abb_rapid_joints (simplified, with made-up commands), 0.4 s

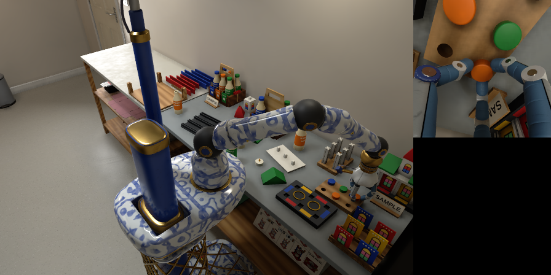R joints 52 59 22 73 -24 52 -26, 502 -369 36, 0 0 -100, 100 0 0, 26, tips 0 -22 146, 19 10 146, -17 10 147. Torso joints 594. Base. Camera -424 -647 947, 47 64 -60, 79 -61 -4
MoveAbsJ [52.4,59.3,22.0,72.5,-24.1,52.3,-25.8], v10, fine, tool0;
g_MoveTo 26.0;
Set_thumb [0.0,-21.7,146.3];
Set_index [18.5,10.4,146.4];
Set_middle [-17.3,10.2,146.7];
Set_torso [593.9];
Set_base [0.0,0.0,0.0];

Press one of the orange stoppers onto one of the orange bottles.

MoveAbsJ [52.5,58.0,22.3,73.0,-23.8,53.2,-25.9], v30, fine, tool0;
g_MoveTo 8.5;
Set_thumb [0.0,-6.7,139.3];
Set_index [0.5,0.4,136.4];
Set_middle [-1.3,1.2,136.7];
Set_base [0.0,0.1,0.0];
